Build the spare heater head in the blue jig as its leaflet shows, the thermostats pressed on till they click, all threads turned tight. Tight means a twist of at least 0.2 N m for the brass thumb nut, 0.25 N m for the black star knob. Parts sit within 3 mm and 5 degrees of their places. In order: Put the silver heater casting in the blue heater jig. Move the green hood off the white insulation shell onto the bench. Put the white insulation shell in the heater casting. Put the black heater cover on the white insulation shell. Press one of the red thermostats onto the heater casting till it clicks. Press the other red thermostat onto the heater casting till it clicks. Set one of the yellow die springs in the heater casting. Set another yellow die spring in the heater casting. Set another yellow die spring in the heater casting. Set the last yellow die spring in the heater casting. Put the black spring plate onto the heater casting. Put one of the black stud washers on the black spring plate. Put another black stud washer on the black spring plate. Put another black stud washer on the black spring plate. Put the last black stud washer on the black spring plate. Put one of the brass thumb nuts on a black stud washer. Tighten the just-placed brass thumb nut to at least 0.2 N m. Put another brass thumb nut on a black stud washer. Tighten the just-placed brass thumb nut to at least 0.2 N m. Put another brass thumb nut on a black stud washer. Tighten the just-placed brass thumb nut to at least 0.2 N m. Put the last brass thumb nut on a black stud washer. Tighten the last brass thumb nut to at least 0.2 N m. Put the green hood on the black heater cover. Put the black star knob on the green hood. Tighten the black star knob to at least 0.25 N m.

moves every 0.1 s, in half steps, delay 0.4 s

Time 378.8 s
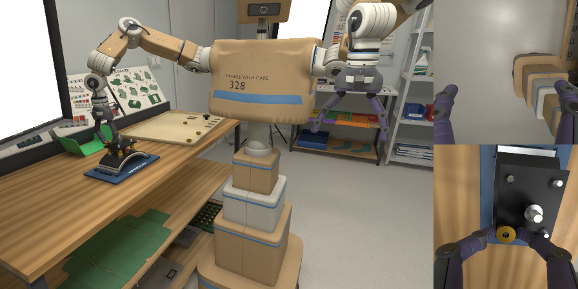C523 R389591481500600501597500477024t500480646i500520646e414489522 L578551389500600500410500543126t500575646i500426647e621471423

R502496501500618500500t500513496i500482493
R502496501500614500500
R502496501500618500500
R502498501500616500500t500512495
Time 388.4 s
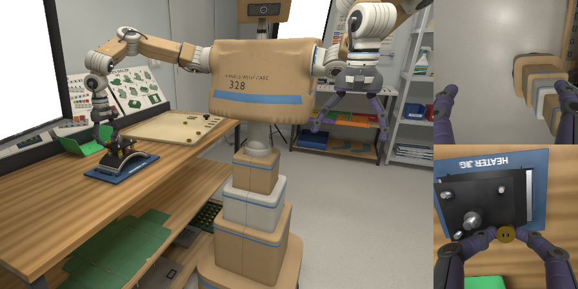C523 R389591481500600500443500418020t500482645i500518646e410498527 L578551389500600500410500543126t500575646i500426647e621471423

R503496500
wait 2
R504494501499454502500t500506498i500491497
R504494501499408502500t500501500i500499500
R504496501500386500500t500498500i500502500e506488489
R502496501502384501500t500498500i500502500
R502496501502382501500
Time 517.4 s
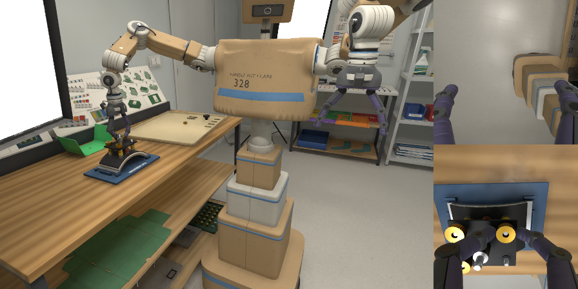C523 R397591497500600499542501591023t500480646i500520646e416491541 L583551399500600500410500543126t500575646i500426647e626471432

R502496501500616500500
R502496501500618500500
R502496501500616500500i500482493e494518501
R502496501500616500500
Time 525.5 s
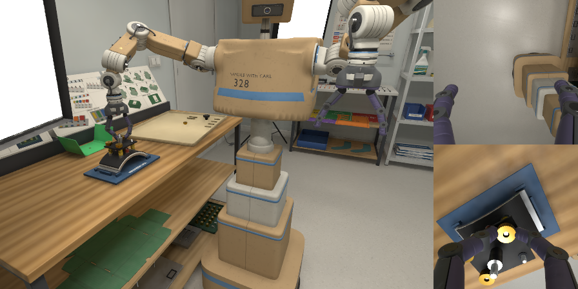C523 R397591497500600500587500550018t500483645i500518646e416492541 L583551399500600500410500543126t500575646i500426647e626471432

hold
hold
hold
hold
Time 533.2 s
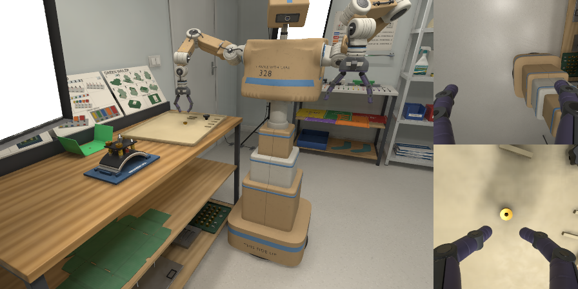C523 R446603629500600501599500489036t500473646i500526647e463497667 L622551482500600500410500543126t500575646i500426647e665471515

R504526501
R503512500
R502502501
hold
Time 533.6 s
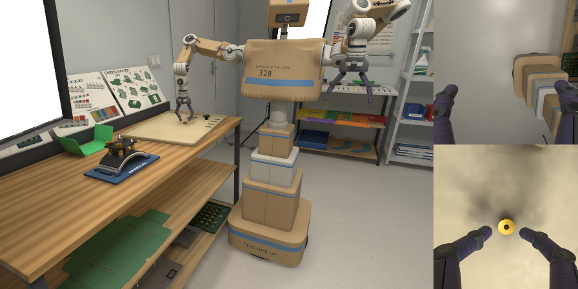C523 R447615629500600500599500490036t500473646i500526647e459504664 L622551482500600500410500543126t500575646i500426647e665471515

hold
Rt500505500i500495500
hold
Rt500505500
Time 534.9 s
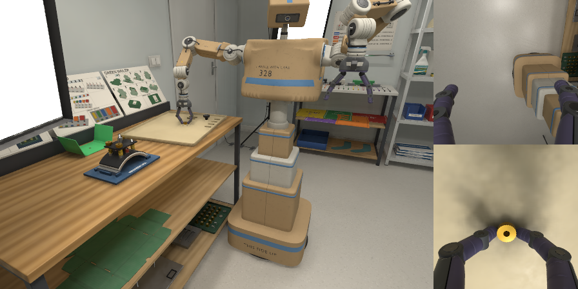C523 R447617629499600500599501490023t500481646i500521647e459505664 L622551482500600500410500543126t500575646i500426647e665471515

R503448500
R504422501t500512495
R502404501
R503394500
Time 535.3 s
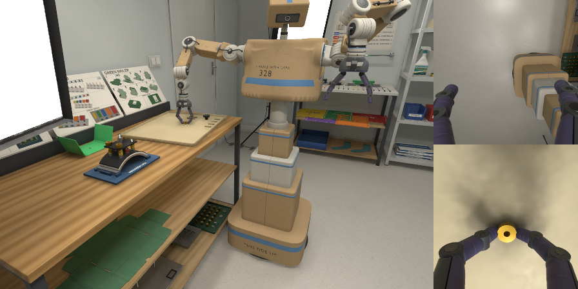C523 R447615629500600500599500490020t500483646i500519646e459504664 L622551482500600500410500543126t500575646i500426647e665471515

R505396494
R509398482e523464510
R515406464
R522420444e496476475
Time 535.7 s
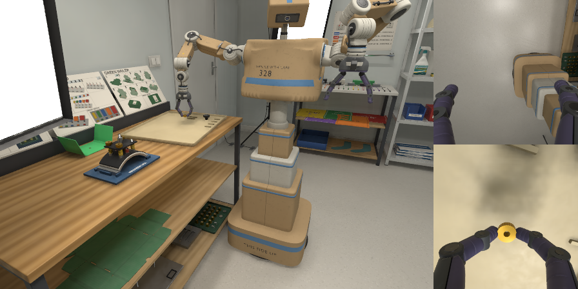C523 R447599629499600500599501490020t500483646i500519646e465493668 L622551482500600500410500543126t500575646i500426647e665471515

R531442426e481476451
R536462412500500497500e470486433
R536482405e466490425
R535492409e472486417
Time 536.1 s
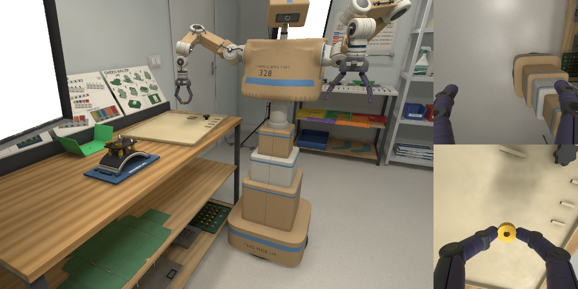C523 R449578622499600500599501490020t500483646i500519646e468486668 L622551482500600500410500543126t500575646i500426647e665471515

R531496421
R526498442
R516498465
R508496486
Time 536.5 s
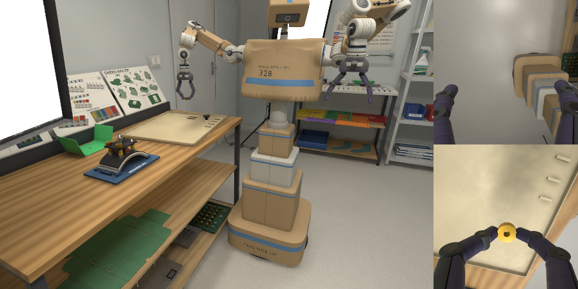C523 R455573606500600501599501490020t500483646i500519646e463482653 L622551482500600500410500543126t500575646i500426647e665471515

hold
hold
hold
hold
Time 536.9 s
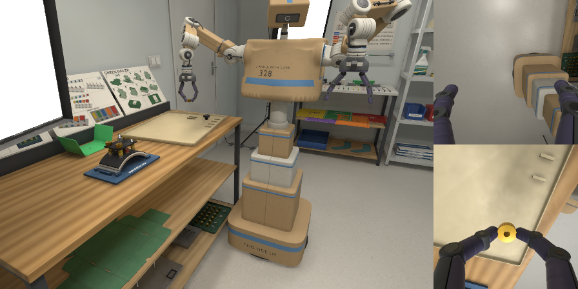C523 R459573595500600501599500490020t500483646i500519646e462480644 L622551482500600500410500543126t500575646i500426647e665471515

hold
R500498503
hold
hold
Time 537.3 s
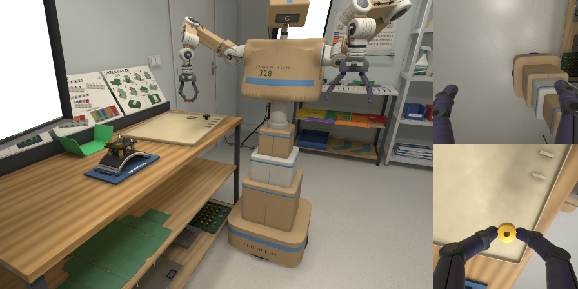C523 R459573595500600500599500490020t500483646i500519646e462480644 L622551482500600500410500543126t500575646i500426647e665471515

hold
R503498502
B504500500
B509500500
B513500500
B517500500
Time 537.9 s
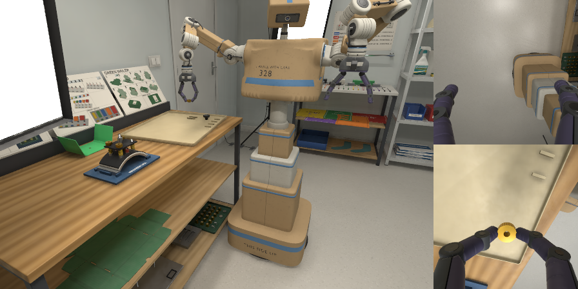C523 R459573595500600500599500490020t500483646i500519646e461480645 L622551482500600500410500543126t500575646i500426647e665471515

B522500500
B526500500
B530500500
B535500500
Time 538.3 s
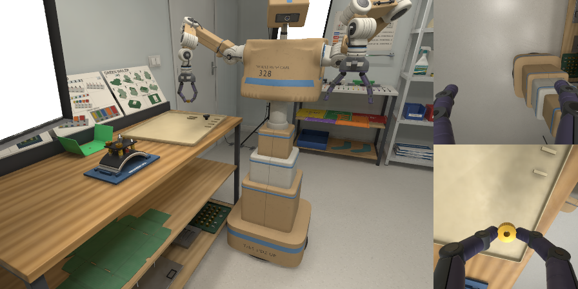C523 R457574591500600500599500490020t500483646i500519646e459480640 L620551478500600500410500543126t500575646i500426647e663471511

B538500500
B541500500
B543500500
B546501501
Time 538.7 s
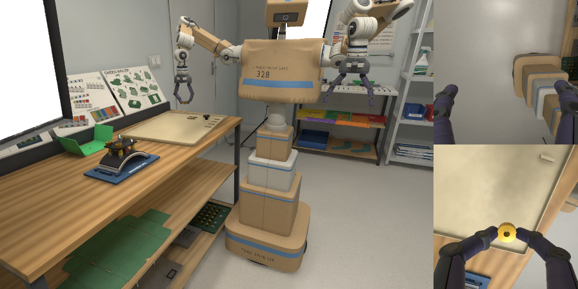C523 R452574581500600500599500490020t500483646i500519646e454480629 L616551468500600500410500543126t500575646i500426647e657471500

B549501501
B550500500
R502496501 B551500500
B552500500
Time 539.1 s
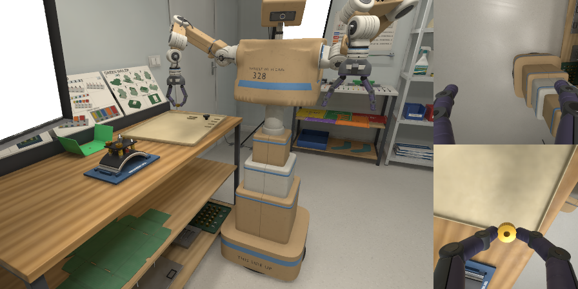C523 R445574566500600500599500490020t500483646i500519646e446480613 L608551453500600500410500543126t500575646i500426647e650471484

B551500500
B551500500
B550500500
B549500500
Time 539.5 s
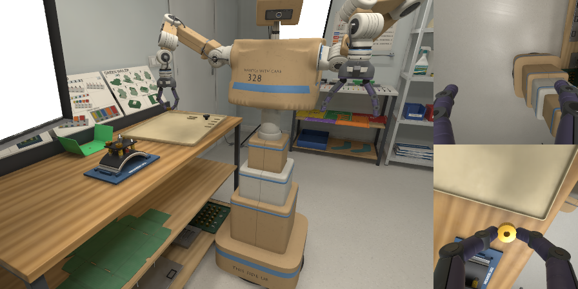C523 R436574546500600500599500490020t500483646i500519646e438480594 L599551434500600500409500542126t500575646i500426647e641471465

B547500500
B546500500
B543500500
B541501500
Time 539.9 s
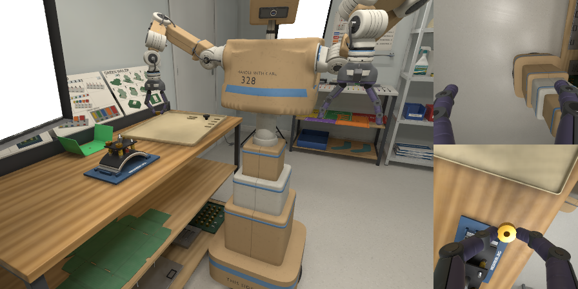C523 R427574527500600500599500490020t500483646i500519646e429480575 L590551415500600500409500542126t500575646i500426647e632471446

B538501501
B535500501
B531500500
B527500500
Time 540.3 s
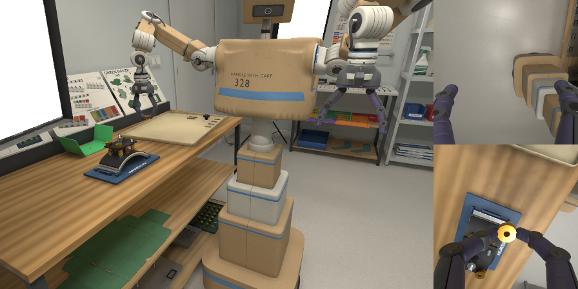C523 R419574510500600500599500490020t500483646i500519646e421480558 L582551398500600500409500542126t500575646i500426647e625471429

B522500500
B518500500
B514500500
B510500500
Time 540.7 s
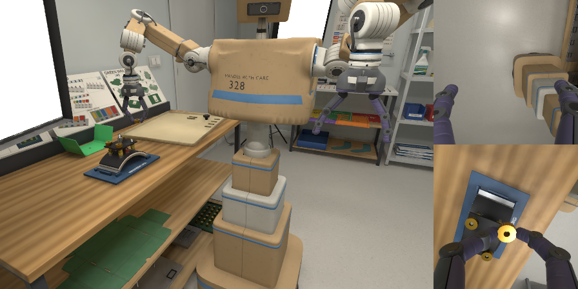C523 R413574496500600500599500490020t500483646i500519646e415480546 L576551383500600500409500542126t500575646i500426647e619471417

hold
hold
hold
hold
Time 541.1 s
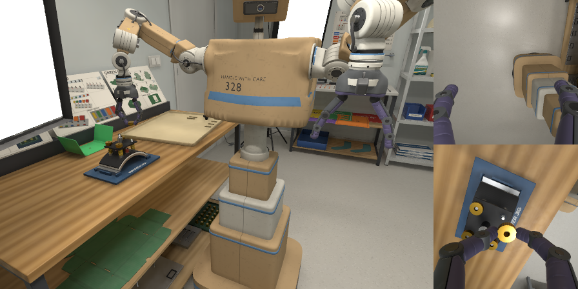C523 R410574491500600500599500490020t500483646i500519646e413480540 L574551378500600500409500542126t500575646i500426647e617471412

hold
R500512500
R498528503
R496542505
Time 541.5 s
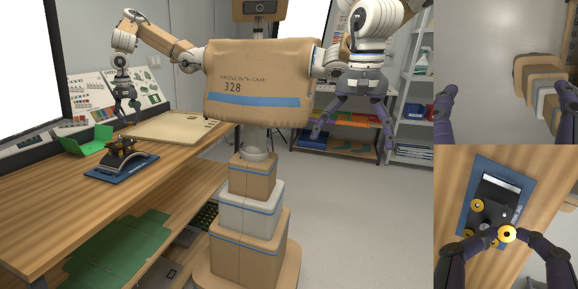C523 R410573491500600500599500490020t500483646i500519646e412480540 L574550378500600500409500542126t500575646i500426647e617471411

R498550503
R500542503
R502528501
R503512502
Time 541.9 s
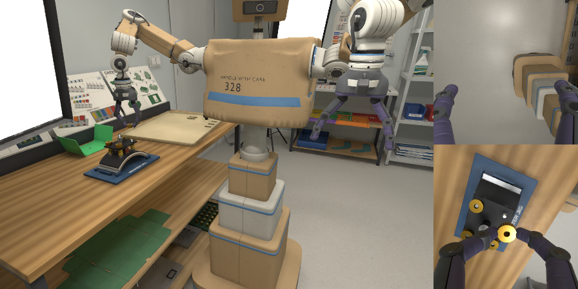C523 R409579491500600500599500490020t500483646i500519646e410483539 L574551378500600500409500542126t500575646i500426647e616471411

hold
hold
hold
R502498501
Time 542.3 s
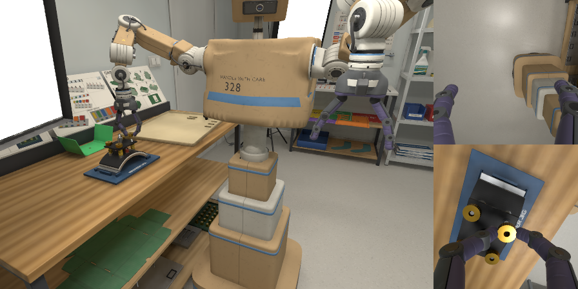C523 R409586491500600500599500490020t500483646i500519646e408487537 L573551378500600500409500542126t500575646i500426647e616471411

R502500501500498500500
R502502501
R502504501
R502506501
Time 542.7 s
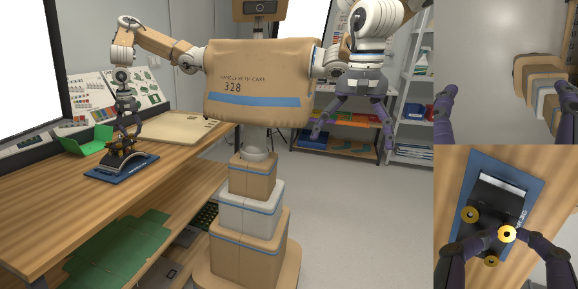C523 R409586491500600500599500490020t500483646i500519646e408487537 L574551378500600500409500542126t500575646i500426647e616471411

R502508501
R503508502
R503506502
R502502501
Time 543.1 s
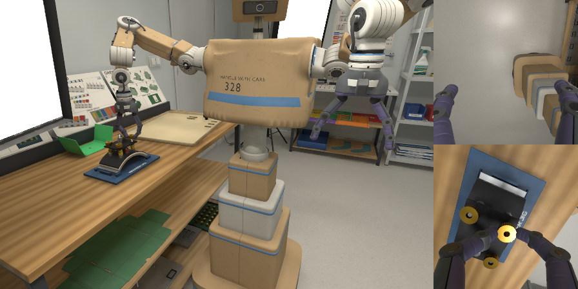C523 R409588491500600500600500491020t500483646i500519646e408487536 L574551378500600500409500542126t500575646i500426647e616471411

hold
R503498502
hold
hold
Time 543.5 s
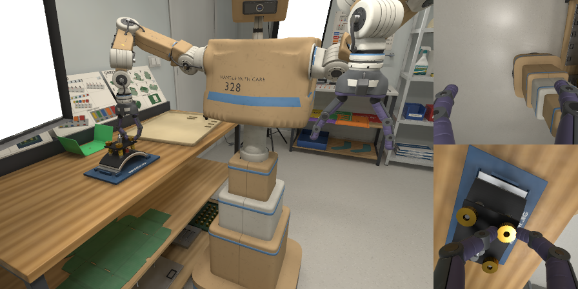C523 R409590491500600500600500491020t500483646i500519646e407488535 L574551378500600500409500542126t500575646i500426647e616471411

R503498502500546500500
R503498502500592500500
R502498501500614500500
R502498501500616500500
R502498501500616500500
R502498501500618500500
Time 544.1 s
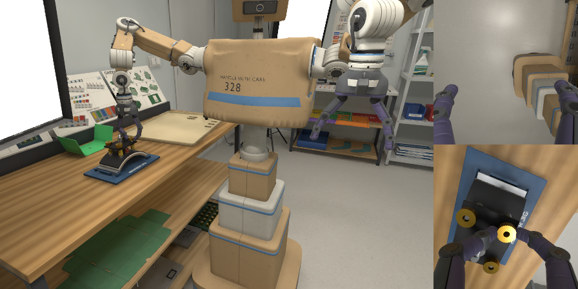C523 R409590491500600500595500470020t500482646i500519646e407489536 L574551378500600500409500542126t500575646i500426647e616471411

R502498501500616500500
R502498501500616500500
R502498501500618500500
R502500501500602500500t500510497i500486495
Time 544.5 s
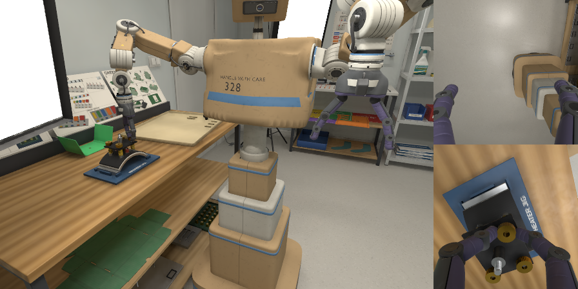C523 R409590491500600500542500409020t500482646i500519646e406491536 L574551378500600500409500542126t500575646i500426647e616471411

R502498501500522500500t500503499i500495499
R502498501500440500500t500499500i500501500
R502498501500394500500t500497500i500503500
R502498501500384500500
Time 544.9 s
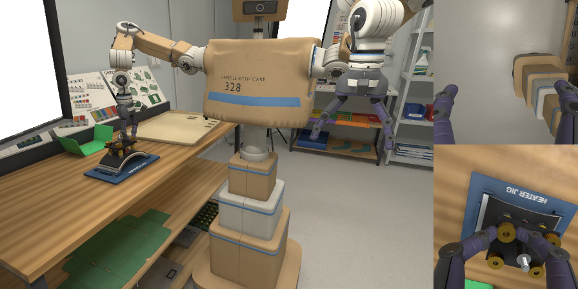C523 R409590491501600500462501407020t500482646i500518646e406492537 L574551378500600500409500542126t500575646i500426647e616471411

R503498502500384500500
R503498502500384500500
R503496502500382500500t500499500
R503496502500382500500
